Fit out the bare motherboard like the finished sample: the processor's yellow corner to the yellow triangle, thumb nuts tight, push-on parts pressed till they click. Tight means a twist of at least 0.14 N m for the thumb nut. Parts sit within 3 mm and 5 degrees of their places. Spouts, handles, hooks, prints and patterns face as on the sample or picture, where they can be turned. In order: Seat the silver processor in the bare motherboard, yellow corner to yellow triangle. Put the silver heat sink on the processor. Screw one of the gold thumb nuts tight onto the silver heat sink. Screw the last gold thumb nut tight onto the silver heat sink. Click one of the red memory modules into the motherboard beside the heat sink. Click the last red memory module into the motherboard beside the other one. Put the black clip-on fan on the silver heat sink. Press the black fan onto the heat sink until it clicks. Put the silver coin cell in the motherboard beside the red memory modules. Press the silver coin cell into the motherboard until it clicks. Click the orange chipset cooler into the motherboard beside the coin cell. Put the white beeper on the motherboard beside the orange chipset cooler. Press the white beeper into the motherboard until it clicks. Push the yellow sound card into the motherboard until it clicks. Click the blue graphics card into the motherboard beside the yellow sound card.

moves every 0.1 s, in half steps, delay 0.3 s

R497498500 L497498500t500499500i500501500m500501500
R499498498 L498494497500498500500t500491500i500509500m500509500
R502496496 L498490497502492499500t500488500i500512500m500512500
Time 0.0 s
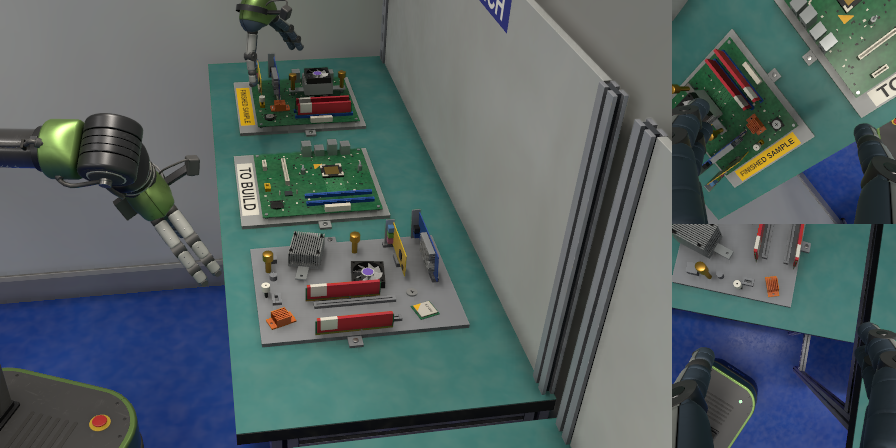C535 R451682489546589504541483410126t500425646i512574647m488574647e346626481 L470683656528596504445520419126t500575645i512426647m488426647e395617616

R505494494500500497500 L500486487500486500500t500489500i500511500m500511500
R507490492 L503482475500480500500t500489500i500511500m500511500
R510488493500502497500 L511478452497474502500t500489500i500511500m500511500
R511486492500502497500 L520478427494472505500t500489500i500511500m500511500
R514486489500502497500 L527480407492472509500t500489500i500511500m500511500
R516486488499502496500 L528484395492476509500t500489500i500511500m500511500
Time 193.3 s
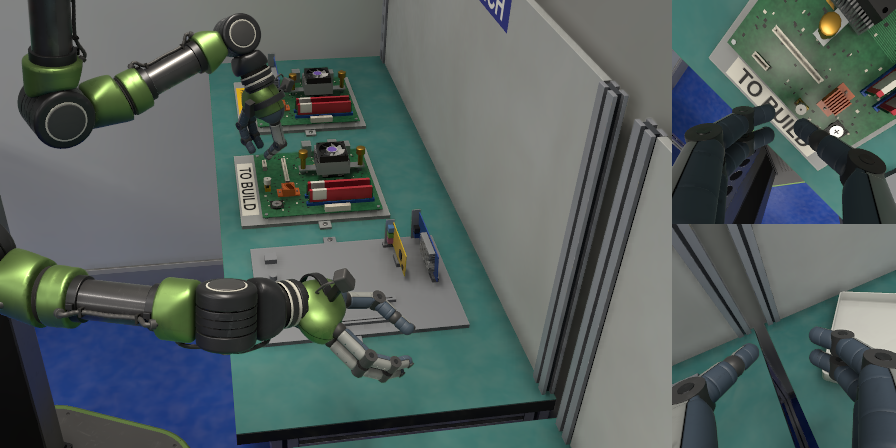C535 R524684443590541487480514403042t500470646i512529647m488529647e385659450 L467702599493598518576517437017t500518645i512484647m488484646e387659551

R477498533534546492500t500504500i500496500m500496500 L491462512500494500500
R475498534536546498500t500508497i500494498m500494498 L486468518500492500500
R475496534534548502500t500516493i500487495m500487495 L483476523500490500500
R479496531536548508500t500502499i500498499m500498499 L479486529500488500500
R481496527534546512500t500505498i500495498m500495498 L477492530500486500500
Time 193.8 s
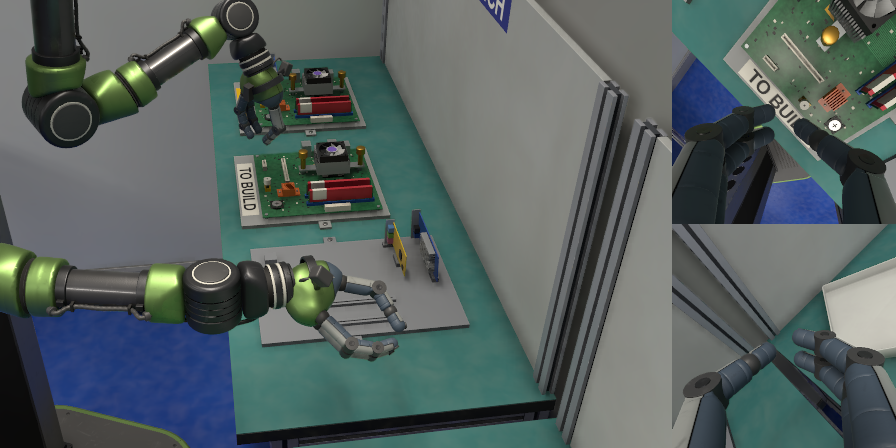C535 R521683447588535468455540420014t500485645i512516646m488516646e378660453 L466695600493598518577517439017t500518645i512484647m488484646e389659552

R484498522535544519500t500491505i500506503m500506503 L476496531500484500500
R486500521533542523500 L474498532500484500500
R487502520533542527500t500493503 L473498531500486500500
R489502518533540530500 L473498531500486500500
R491502517531538534500 L472500529500486500500
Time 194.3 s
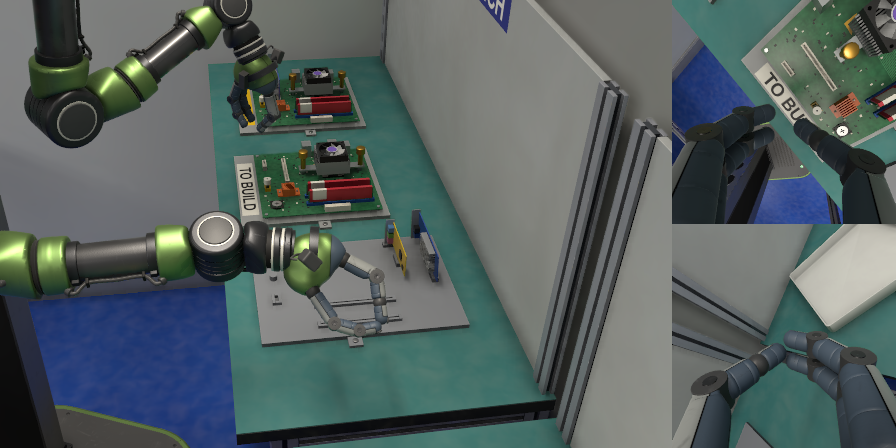C535 R517682453573549452432553450000t500493642i512509644m488509644e379660455 L463692605492598517582517445017t500518645i512484647m488484646e390659552

R491502514531534537500 L473500528501486502500
R493502513530532540500 L474500525501486502500
R493502510530530543500 L475498524500488500500
R494502509527526545500 L474498522500488500500
R494502509525524549500 L476498521500490500500
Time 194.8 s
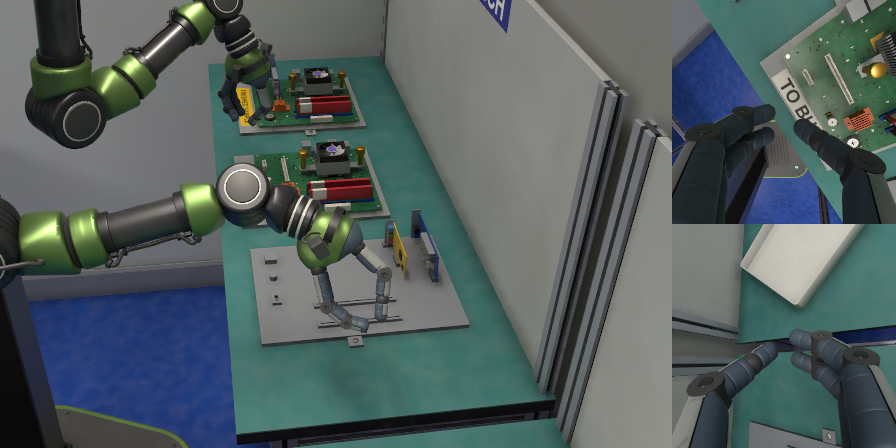C535 R514684456546572449412544482011t500486645i512513646m488513646e390658459 L458692612490598516587517454016t500518645i512484647m488484646e391659551

R496502508523522550500 L479498519500490500500
R496506508522518551500 L479498516500490500500
R493514510518514547500 L483498513500492500500
R489526516514510537500 L483498511500492500500
R486544518508508524500 L484498509
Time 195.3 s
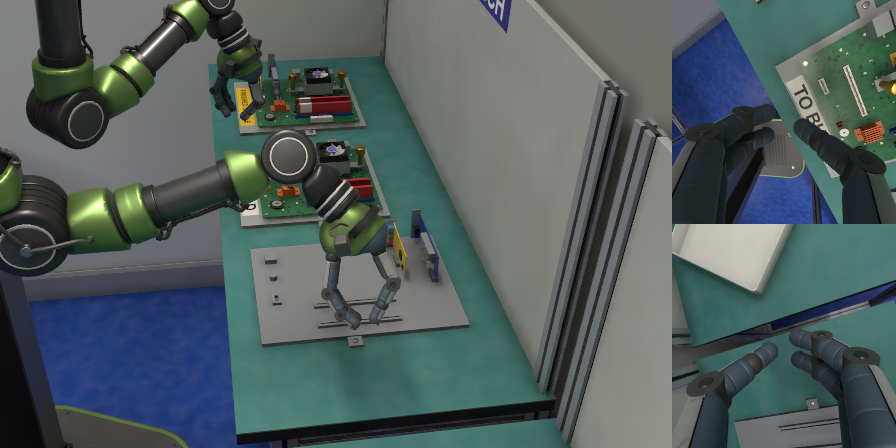C535 R513685459512590458401516506011t500486645i512513646m488513646e406652462 L453692616488598515590517461016t500518645i512484647m488484646e392659551

R485556517505504514500 L486498508503494500500
R488554511 L488498507
R492546506 L489498506
L492498503500498500500
R497516500 L496500501
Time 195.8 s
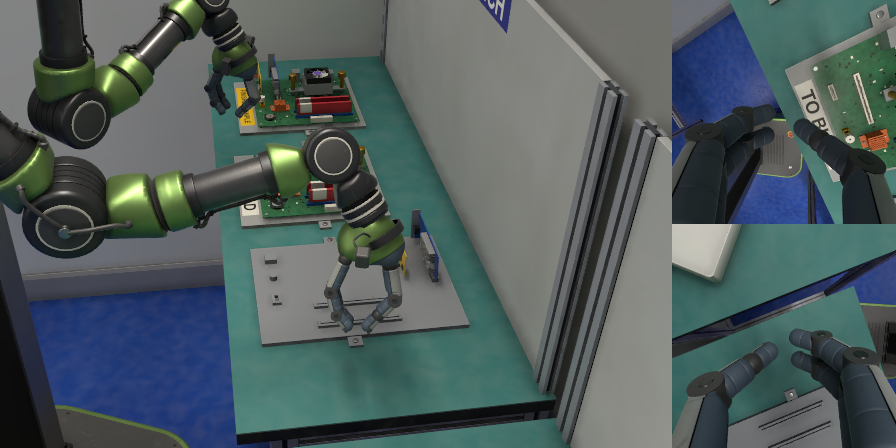C535 R511692462487593467401491513011t500486645i512513646m488513646e417647464 L451692619488598515592517465016t500518645i512484647m488484646e392659550

hold
hold
hold
hold
hold
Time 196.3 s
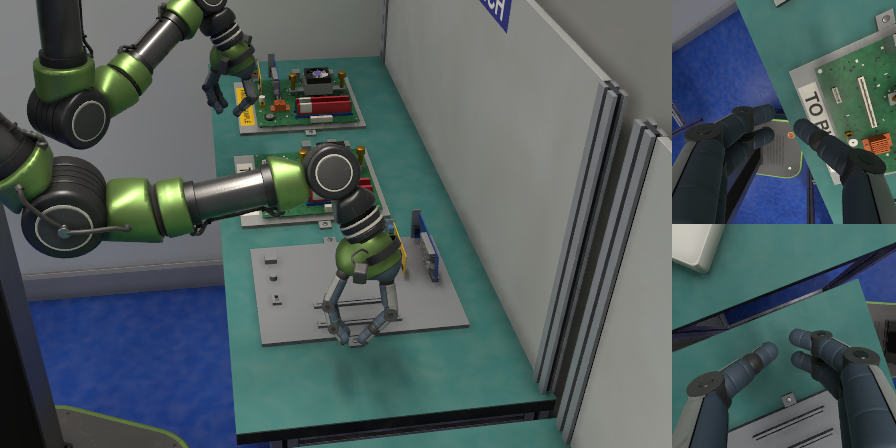C535 R510698463486593467401490513011t500486645i512513646m488513646e416647464 L449692620487598515593517467016t500518645i512484647m488484646e393659550

hold
R498498497 L498496497
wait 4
B501507506
B503519516
B505533528
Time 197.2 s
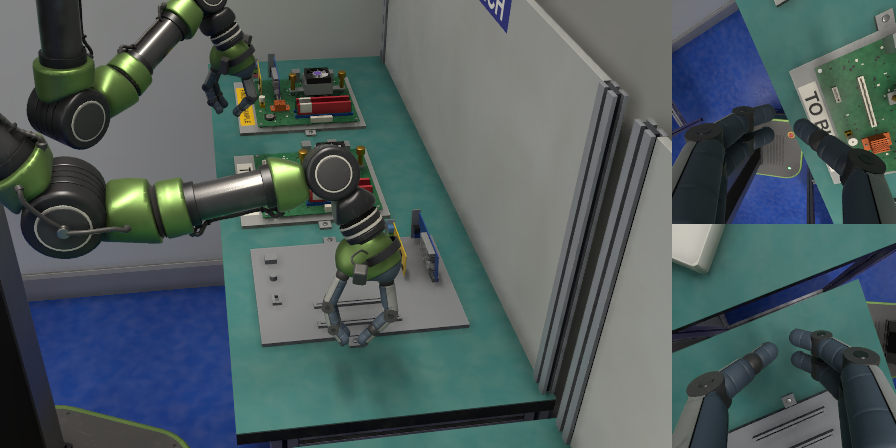C535 R510698462486593467401490513011t500486645i512513646m488513646e416647464 L449691619487598515593517467016t500518645i512484647m488484646e392659550

R503498510 B507544537
B508552543
B508555546
B507554546
L494496495 B506549542
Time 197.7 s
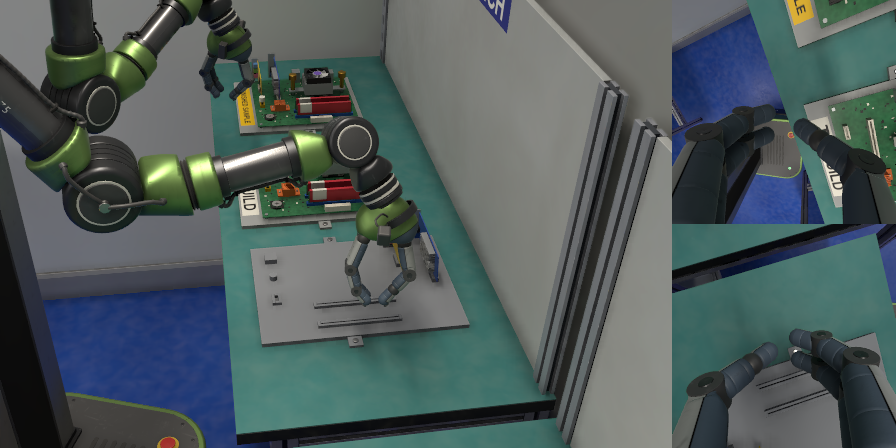C535 R520698490489594467401490504011t500486645i512513646m488513646e425647480 L445691640486598514595517476016t500518645i512484647m488484646e395659564

B506540535
B504528525
B502515514
hold
hold
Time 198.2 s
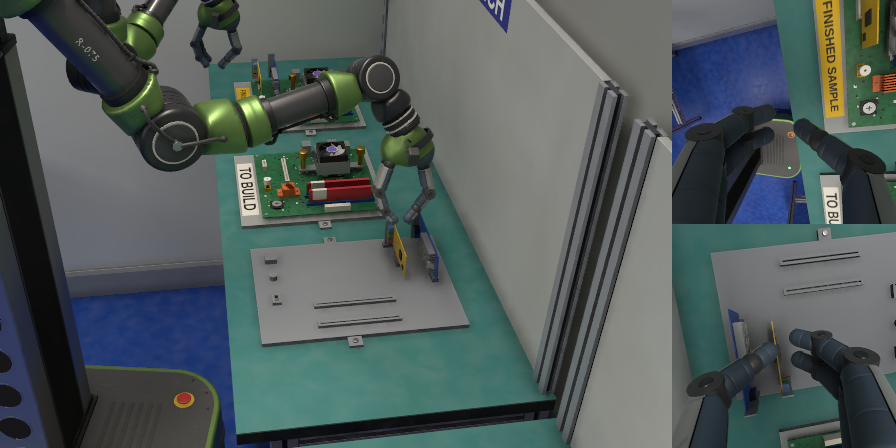C535 R531698536494593464401490490011t500486645i512513646m488513646e439647515 L435692675484598511598517489016t500518645i512484647m488484646e396659593

hold
hold
hold
hold
hold
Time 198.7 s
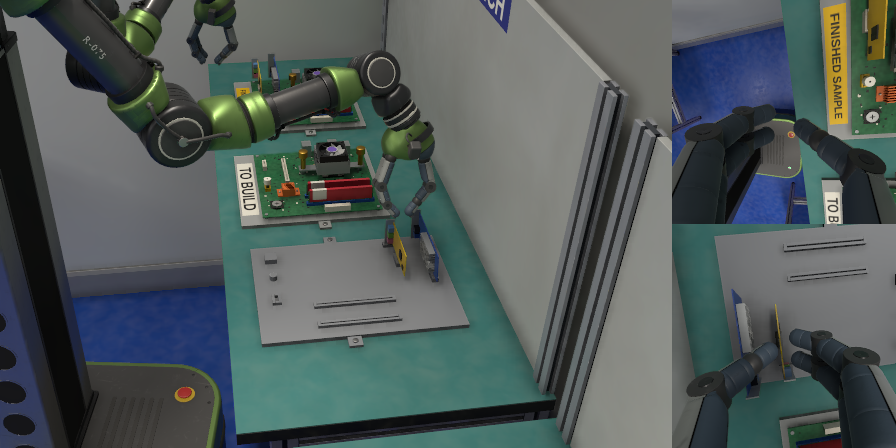C535 R532698542495594465401490488011t500486645i512513646m488513646e441647520 L433691678484598511598517492016t500518645i512484647m488484646e395659597

hold
hold
hold
hold
hold
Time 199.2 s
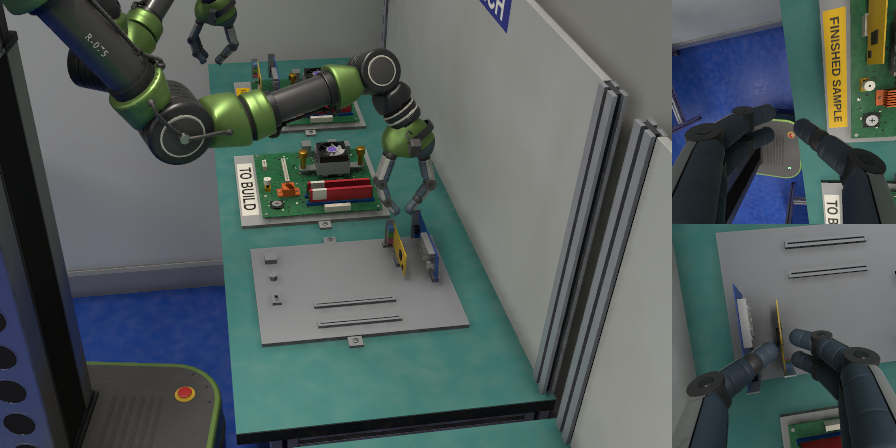C535 R532698543495593465401490487011t500486645i512513646m488513646e441647520 L433692680484598511598517492016t500518645i512484647m488484646e396659598

R497508502
R497518502
R497534502
R498546501
R498546501
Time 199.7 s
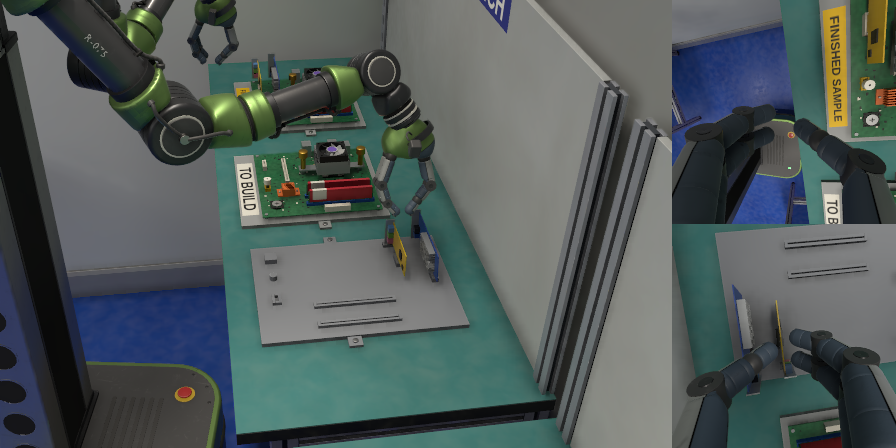C535 R532698543495593465401490487011t500486645i512513646m488513646e441647520 L433691679484598511598517492016t500518645i512484647m488484646e396659597

R497538500
R497524500
hold
hold
hold
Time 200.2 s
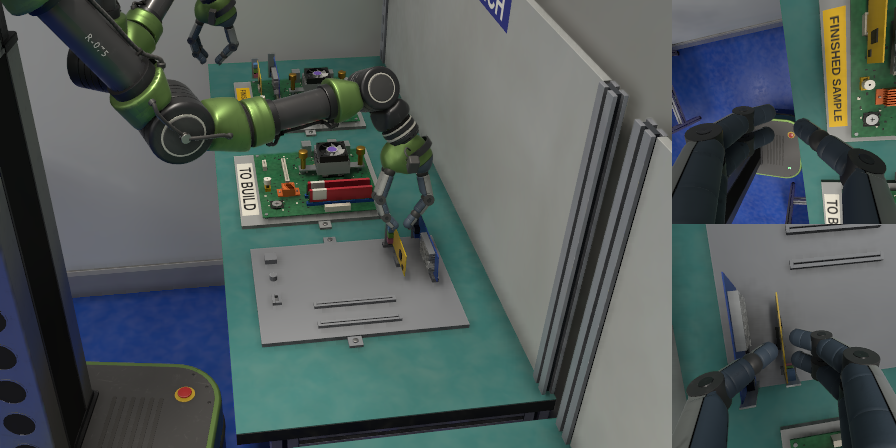C535 R532706544495593465401490488011t500486645i512513646m488513646e441647521 L433691679484598511598517492016t500518645i512484647m488484646e396659597

hold
R498514497
R498530497
R498542497
R499542498
R499530498
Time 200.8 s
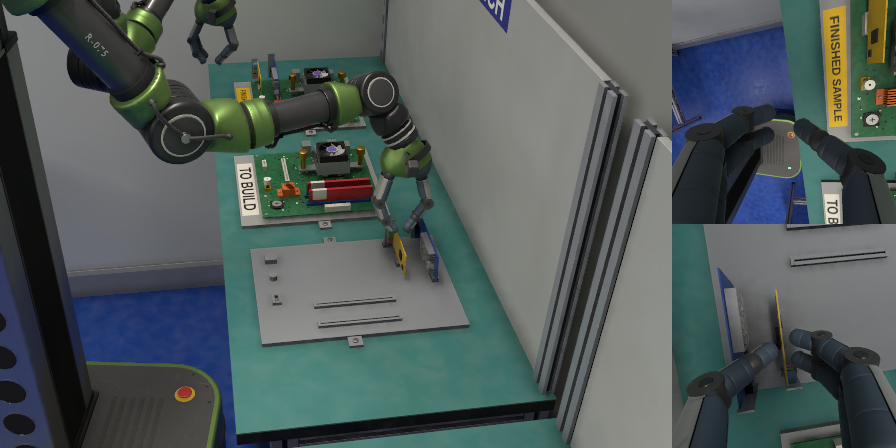C535 R532709544495593465401490487011t500486645i512513646m488513646e441647521 L433691679484598511598517492016t500518645i512484647m488484646e396659597

hold
R499504498
hold
hold
Rt500505500i500496500m500496500
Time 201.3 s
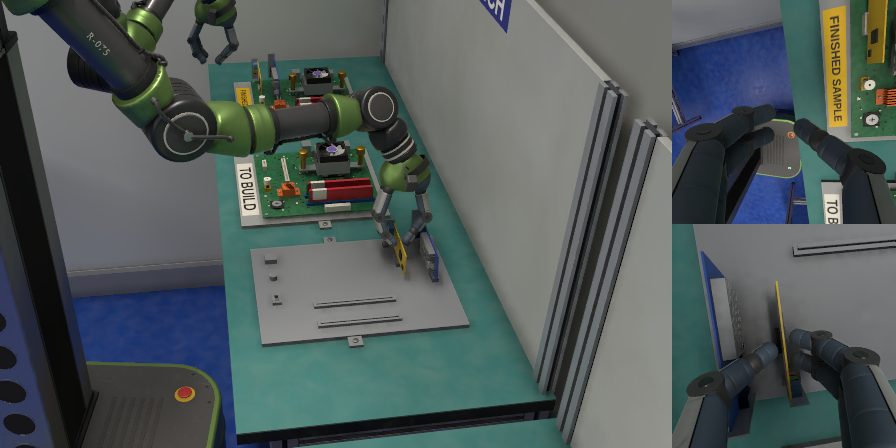C535 R532715544495593465401490488011t500486645i512513646m488513646e442646521 L433691679484598511598517492016t500518645i512484647m488484646e396659597

hold
Ri500496500m500496500
Rt500505500i500496500m500496500
Rt500505500i500496500m500496500
Ri500495500m500495500
Rt500505497i500496498m500496498
R499496498t500516491i500488494m500488494
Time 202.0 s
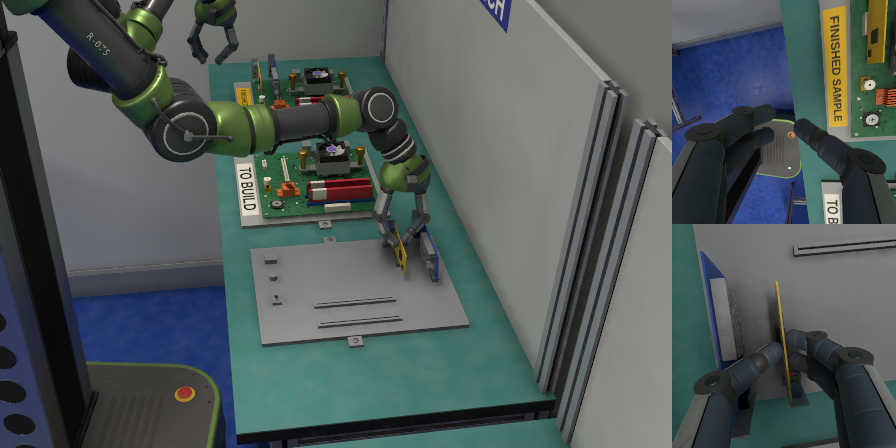C535 R532715544495593465401490487002t500490645i512510646m488510646e442646521 L433691679484598511598517492016t500518645i512484647m488484646e396659597

R499482498t500526483i500480489m500480489
R494462502t500528481i500478487m500478487
R482440516i500478488m500478488
R465428537t500526483
R442432562
